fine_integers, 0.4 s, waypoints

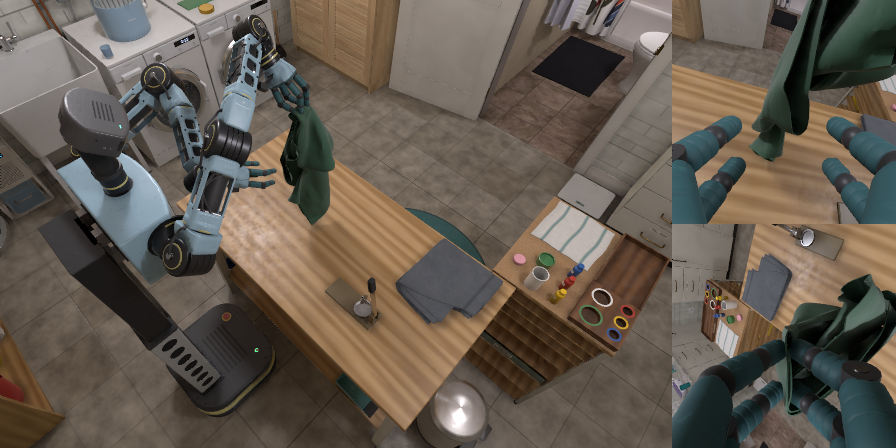R 553 -111 611, 20 -55 -81, -36 73 -58, 0, tips 18 -5 132, 19 11 133, -19 9 132, -19 -7 131. L 417 -64 405, 86 -6 -51, 9 -96 26, 63, tips 18 39 131, 19 -39 131, -19 -39 131, -19 40 131. Base. Camera -21 -810 1334, 41 40 -82, 70 -71 1
55301,-11059,61139,-6252,28507,-9369,0,1846,-480,13180,1857,1053,13251,-1857,875,13200,-1857,-692,13127,41730,-6435,40534,25623,3088,14414,6260,1837,3948,13124,1857,-3932,13092,-1857,-3925,13102,-1857,3953,13093,0,0,0

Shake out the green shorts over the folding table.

55276,-11096,61202,-6232,28492,-9367,29,1867,2162,11527,1857,-2971,10429,-1857,-2818,10440,-1857,2850,10542,43209,-7818,39428,25022,3498,16156,6241,1872,3990,13083,1857,-3897,13109,-1857,-4017,13127,-1857,3977,13159,-13,4,0
